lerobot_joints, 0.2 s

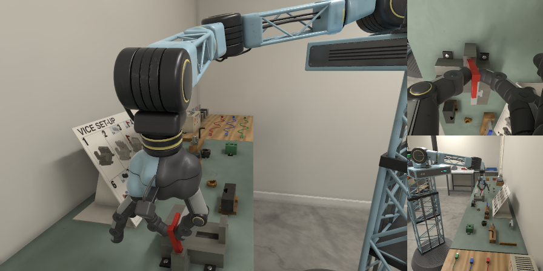R joints -50 99 78 81 -99 89 91, 118 726 120, 17 -14 -98, 75 66 3, 6, tips 0 -17 175, 30 94 176, 0 13 177, -30 94 176. Torso joints 826. Base. Camera -218 911 401, 76 -59 -26, -61 -79 0
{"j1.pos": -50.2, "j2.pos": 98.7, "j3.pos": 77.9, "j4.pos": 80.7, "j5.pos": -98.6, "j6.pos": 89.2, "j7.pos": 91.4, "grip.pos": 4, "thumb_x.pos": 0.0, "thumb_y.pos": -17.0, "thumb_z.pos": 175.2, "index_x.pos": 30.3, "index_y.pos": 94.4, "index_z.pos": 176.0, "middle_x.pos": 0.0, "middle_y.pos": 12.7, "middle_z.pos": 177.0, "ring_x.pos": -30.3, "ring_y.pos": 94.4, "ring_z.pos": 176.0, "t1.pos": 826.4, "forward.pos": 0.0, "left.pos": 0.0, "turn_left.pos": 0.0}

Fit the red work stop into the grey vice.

{"j1.pos": -46.5, "j2.pos": 98.8, "j3.pos": 77.7, "j4.pos": 87.0, "j5.pos": -102.7, "j6.pos": 85.3, "j7.pos": 94.6, "grip.pos": 0, "thumb_x.pos": 0.0, "thumb_y.pos": -3.2, "thumb_z.pos": 169.2, "index_x.pos": 30.3, "index_y.pos": 95.2, "index_z.pos": 176.0, "middle_x.pos": 0.0, "middle_y.pos": -5.4, "middle_z.pos": 169.1, "ring_x.pos": -30.3, "ring_y.pos": 95.2, "ring_z.pos": 176.0, "t1.pos": 826.0, "forward.pos": 0.0, "left.pos": 0.0, "turn_left.pos": 0.0}
